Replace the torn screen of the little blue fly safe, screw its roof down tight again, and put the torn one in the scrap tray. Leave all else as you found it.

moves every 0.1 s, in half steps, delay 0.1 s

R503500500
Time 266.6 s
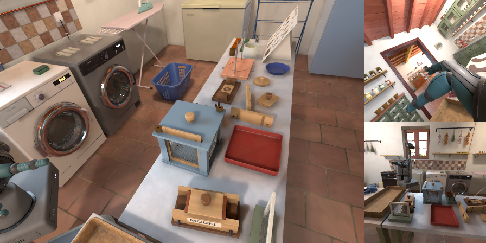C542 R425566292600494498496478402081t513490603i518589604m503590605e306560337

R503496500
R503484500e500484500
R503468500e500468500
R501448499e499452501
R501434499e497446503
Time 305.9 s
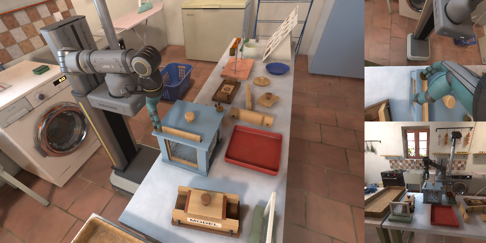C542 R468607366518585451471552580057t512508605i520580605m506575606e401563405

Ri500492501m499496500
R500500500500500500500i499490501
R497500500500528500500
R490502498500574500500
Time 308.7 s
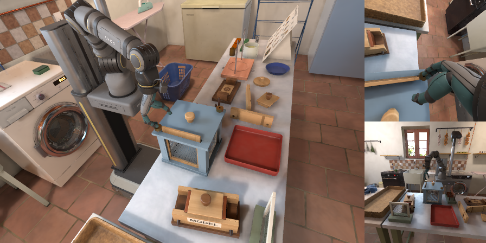C542 R471608373551585513417553480051t512508605i520571606m505571606e412537427

R494514514501382499500e476504495
R494512517501350499500e466506491
R490512518503336500500i501505500e461512485
R487512515503332500500i500506500e458516480
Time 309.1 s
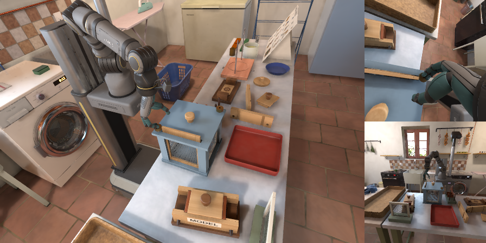C542 R469609375542585531432552449047t512508605i520567605m505568605e410537427

R483512511503330500500i500507500m501505500e457522472
R480512508503330500500e457530467
R477512502504332501500i500508501m500506500e458538460
R477512497504332501500e461546454
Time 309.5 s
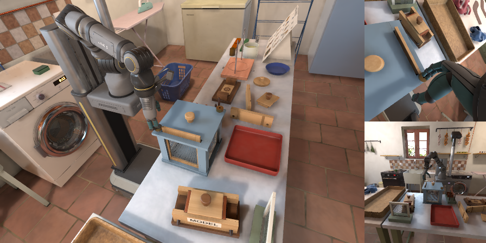C542 R466609377502586552497552414048t512508605i520567605m506569605e404539424

R479512493506332503500i500508501m500505501e467550451
R480512488506330503500i500509501m500505501e474554450
R483512483504330504500e481558452
R486514480503330503500i500509500e488558453
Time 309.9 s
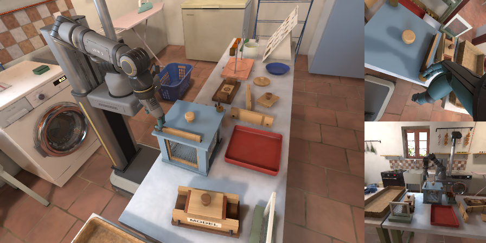C542 R462609375461585534564552443049t512508605i520568605m505570605e399546417

R492514477503332503500i501510500e495558455
R496514476501332504500e502554459
R502514476501332504500e509552463
R506514477500330506500i501510500e513548468
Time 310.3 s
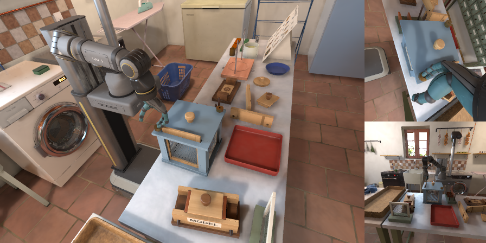C542 R461608371449586491584552514050t512508605i519569606m505571605e398554411

R510514479499330504500m501503501e510544473
R514514483499330504500i501511499e513538476
R517514486499332504500e510532482
R519514490499332504500e509530483
